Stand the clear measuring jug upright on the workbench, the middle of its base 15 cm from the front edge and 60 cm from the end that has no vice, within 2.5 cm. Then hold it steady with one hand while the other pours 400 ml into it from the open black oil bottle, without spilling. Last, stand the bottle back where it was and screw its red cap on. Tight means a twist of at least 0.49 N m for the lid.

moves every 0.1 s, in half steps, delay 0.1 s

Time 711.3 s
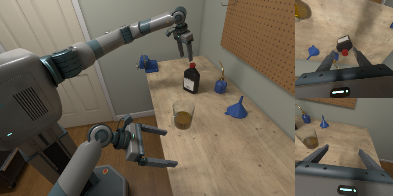C538 R509627336584553513516500401128e405618262 L550606483526596513452501588076e454563500

L446480470508484476500
L465488480503490484500
hold
L490498495
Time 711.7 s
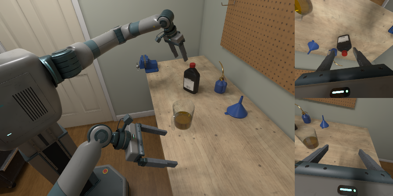C538 R509627336584553513516500401128e405618262 L543603479536591519446504584076e446564504

hold
hold
hold
hold
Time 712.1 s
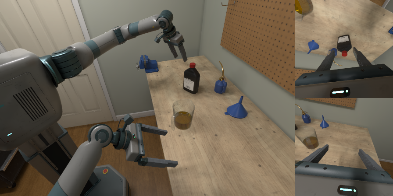C538 R509627336584553513516500401128e405618262 L543603479536591519446504584076e445564504

hold
L498498500
hold
hold
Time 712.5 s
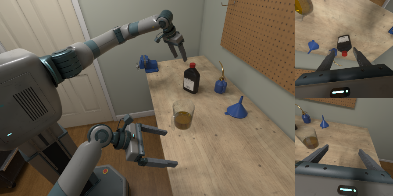C538 R509627336584553513516500401128e405618262 L543604479536591519446504584076e445564504

hold
hold
hold
hold
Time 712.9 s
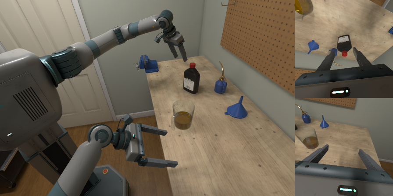C538 R509627336584553513516500401128e405618262 L543604479536591519446504584076e445564504

hold
hold
hold
hold
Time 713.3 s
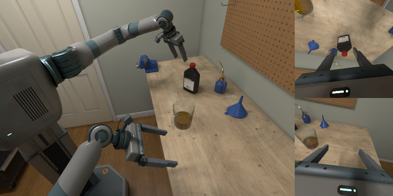C538 R509627336584553513516500401128e405618262 L543604479536591519446504584076e445564504

done
